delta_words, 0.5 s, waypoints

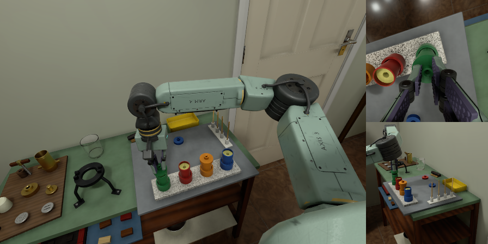R -115 452 379, 0 100 0, -100 0 1, 15. Base. Camera 596, -5 60 80, 100 8 0

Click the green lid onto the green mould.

R down 13 tipaway 0 close 5 B500500500
